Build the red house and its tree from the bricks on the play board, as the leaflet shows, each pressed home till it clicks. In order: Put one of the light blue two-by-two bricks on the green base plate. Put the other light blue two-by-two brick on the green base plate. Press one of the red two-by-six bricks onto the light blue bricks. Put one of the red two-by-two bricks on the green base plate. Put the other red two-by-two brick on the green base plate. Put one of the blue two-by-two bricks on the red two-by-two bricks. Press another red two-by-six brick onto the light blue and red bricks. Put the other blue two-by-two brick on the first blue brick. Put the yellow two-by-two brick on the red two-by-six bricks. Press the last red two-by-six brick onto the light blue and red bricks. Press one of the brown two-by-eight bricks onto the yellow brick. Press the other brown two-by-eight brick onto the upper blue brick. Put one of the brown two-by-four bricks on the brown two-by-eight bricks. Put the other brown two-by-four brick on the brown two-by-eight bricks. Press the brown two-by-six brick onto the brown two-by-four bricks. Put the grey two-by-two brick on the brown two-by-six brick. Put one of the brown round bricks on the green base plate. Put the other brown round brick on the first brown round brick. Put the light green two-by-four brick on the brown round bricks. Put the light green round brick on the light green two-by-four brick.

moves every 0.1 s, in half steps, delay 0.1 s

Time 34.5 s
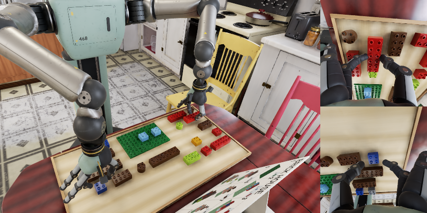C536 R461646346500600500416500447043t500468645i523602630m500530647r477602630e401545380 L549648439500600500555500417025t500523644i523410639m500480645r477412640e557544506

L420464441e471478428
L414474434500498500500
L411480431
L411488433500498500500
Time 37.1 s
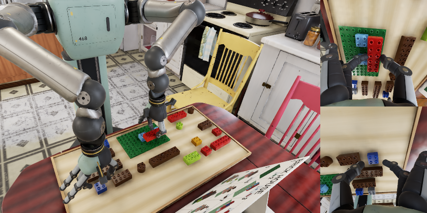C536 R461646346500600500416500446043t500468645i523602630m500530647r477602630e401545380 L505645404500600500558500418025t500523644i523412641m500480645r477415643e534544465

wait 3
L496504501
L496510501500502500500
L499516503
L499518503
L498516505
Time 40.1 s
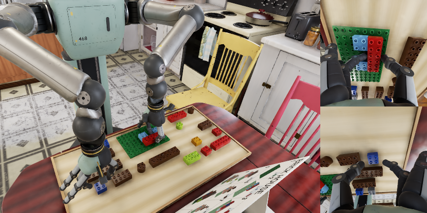C536 R461646346500600500416500447043t500468645i523602630m500530647r477602630e401545380 L504651405500600500557500418038t500529644i523409638m500473646r477411640e533547465

L501474502499518498500i500491493
L501486502500538500500r500494495
L501494502503554501500i500496497e490482495
L501496504502568499500r500498498
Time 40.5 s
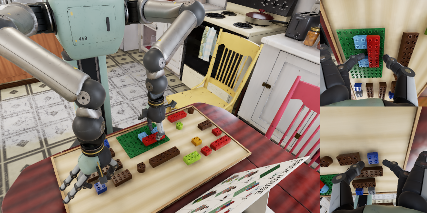C536 R461646346500600500416500447043t500468645i523602630m500530647r477602630e401545380 L504647405500600500540500408043t500531645i523398630m500471647r477399631e533543465

L501498504500574500500
L501498504500574500500r500499499
L501500502500572500500r500497497
L503500501500574500500
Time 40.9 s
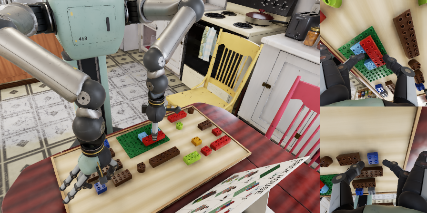C536 R461646346500600500416500446043t500468645i523602630m500530647r477602630e401545380 L505646405501600500487500401043t500531645i523398629m500471647r477400631e531539465

L503498503503574501500e488480496
L501498504503572501500
L501498502500574500500
L501498504500570500500e497500497
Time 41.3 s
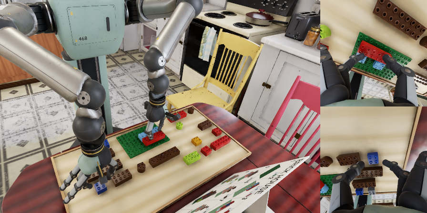C536 R461646346500600500416500447043t500468645i523602630m500530647r477602630e401545380 L505647405500600500436500423043t500531645i523397629m500471647r477400631e529534464

L503498501500542500500
L501500502500514500500
L501498502
hold
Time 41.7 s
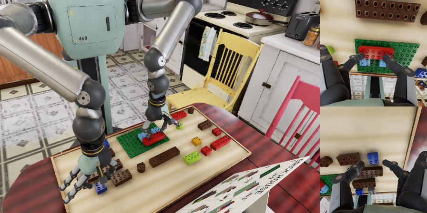C536 R461646346500600500416500446043t500468645i523602630m500530647r477602630e401545380 L505647405500600500418500443043t500531645i523397629m500471647r477400631e529535464

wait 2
L496500501
L496502499
L496504499
L499508503
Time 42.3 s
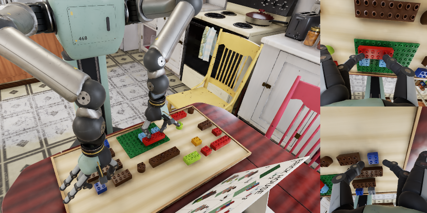C536 R461646346500600500416500446043t500468645i523602630m500530647r477602630e401545380 L505647405500600500418500442043t500531645i523397629m500471647r477400631e529535464

L499518504
L499528504499500503500
L501532504499500503500
L502538506m500499501
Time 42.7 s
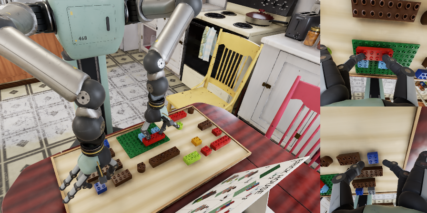C536 R461646346500600500415500447043t500468645i523602630m500530647r477602630e401545380 L504648404499600499418499442041t500530644i523397629m500471646r477400631e529536464

Lt500502501
L502532506503500497500
L502532506504500494500t500499500m500501501r500498498
L502528506506500494500t500496500i500502502m500507500r500501500
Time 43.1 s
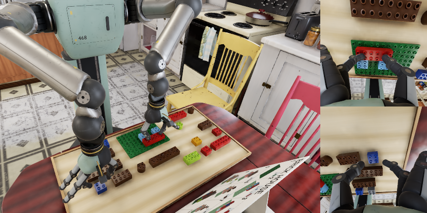C536 R461646346500600500416500446043t500468645i523602630m500530647r477602630e402545380 L504649404500600498418499442041t500529644i523397629m500471645r477400631e529537463

L504518505505500496500t500493499i500506505m500513498r500504503
L504506507502500499500t500495501i500507506m500510499r500504503
L504502507500500500500t500495500i500507505m500510498r500503502
L502500506t500494500i500506505m500511498r500501501
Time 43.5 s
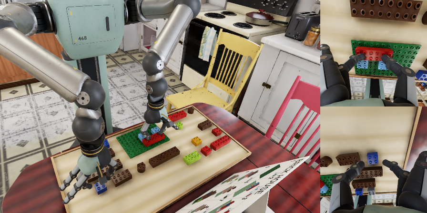C536 R461646346500600500416500447043t500468645i523602630m500530647r477602630e401545380 L504649404500600500418500443038t500528644i523403634m500473646r477407637e529537463

L501500504t500496500i500506504m500506499r500501501
Lt500497500i500507504m500503500
Lt500499500i500503502m500501500r500498499
Li500502501m500499500r500497497
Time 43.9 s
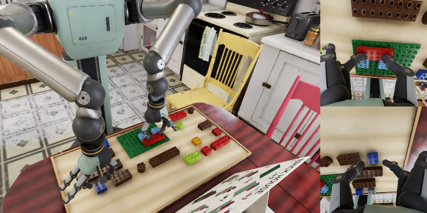C536 R461646346500600500415500447043t500468645i523602630m500530647r477602630e401545380 L504649404500600500418500443037t500528644i523411640m500474646r477409639e529537463

L501500504t500501500i500500499r500496497
L501490504i500497498m500498500
L504480505t500503501i500490493m500497501r500490492
L517476507t500504501i500489492m500496501
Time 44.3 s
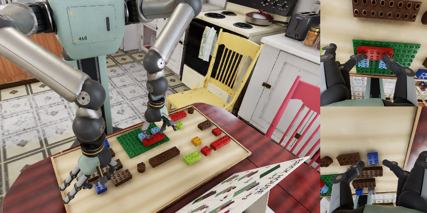C536 R461646346500600500416500446043t500468645i523602630m500530647r477602630e401545380 L505647405500600500418500443040t500529644i523408637m500472646r477407637e529535464

L536478511i500489492r500493495
L563484516e531504528
L586490523r500496496e545516539
L600496527r500496496e549524544
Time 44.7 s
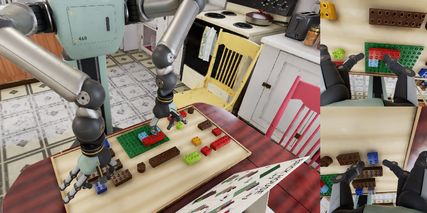C536 R461646346500600500416500447043t500468645i523602630m500530647r477602630e401545380 L518644408501600500418500442046t500533645i523398629m500469647r477401632e536535471

L603496528e545524544
L605496527500502500500e537518540
L605498527e531522536
L605500527e525520529
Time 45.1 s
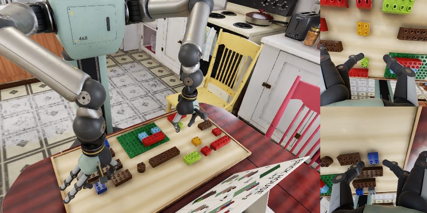C536 R461646346500600500416500446043t500468645i523602630m500530647r477602630e401545380 L541643414500600499418500443046t500533645i523397629m500469647r477398629e545539481

L605500527502500499500e519518523
L605500527e517524519
L600504527e512526511
L591506524e508524504
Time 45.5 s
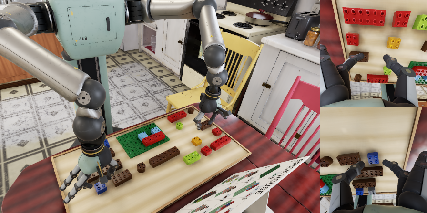C536 R461646346500600500416500447043t500468645i523602630m500530647r477602630e401545380 L564644420500600500418500443046t500533645i523397629m500469647r477398629e549543487

L576508518e501516496
L544514512e496514489
L517516507e495514487
L501510502e496512489
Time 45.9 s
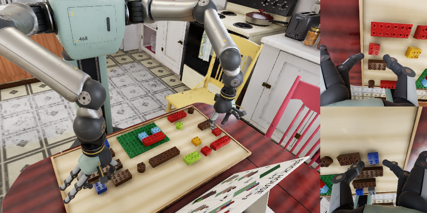C536 R461646346500600500416500446043t500468645i523602630m500530647r477602630e401545380 L575647422500600500418500443046t500533645i523397629m500469647r477398629e550546487

Le497508492
hold
hold
hold
hold
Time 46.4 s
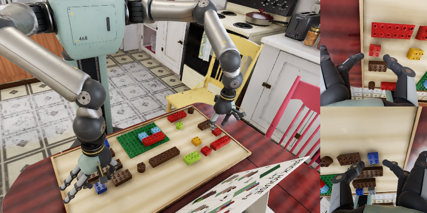C536 R461646346500600500416500446043t500468645i523602630m500530647r477602630e401545380 L575648422500600500418500443046t500533645i523397629m500469647r477398629e550546487

hold
hold
hold
L496498501
hold
L496498501
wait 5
L499502496500508500500
L499506492500512500500
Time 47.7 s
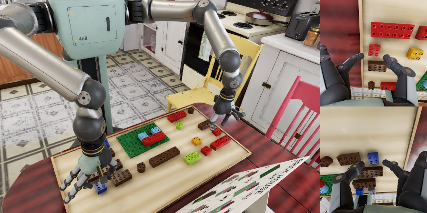C536 R461646346500600500416500446043t500468645i523602630m500530647r477602630e401545380 L575648422500600500416500445046t500533645i523397629m500469647r477398629e550546486

L500514494500508500500
L500518500
L499518504
L499516503
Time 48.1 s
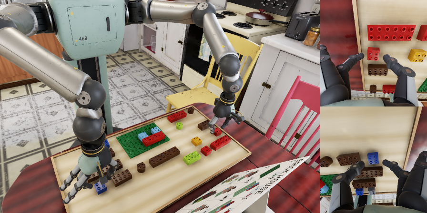C536 R461646346500600500416500446043t500468645i523602630m500530647r477602630e401545380 L576652421500600500414500448046t500533645i523397629m500469647r477398629e549549485

hold
L496502501
hold
hold
hold
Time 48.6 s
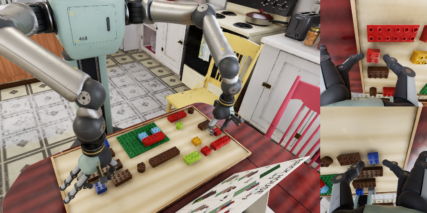C536 R461646346500600500416500447043t500468645i523602630m500530647r477602630e401545380 L575654421500600500414500448046t500533645i523397629m500469647r477398629e549550484

Lt500496500m500504500
Lt500493500m500508500
Lt500490500m500510500
Lt500497500m500502500
Lt500492498i500502502m500511497r500502502
Lt500498500i500500499m500502500r500500501
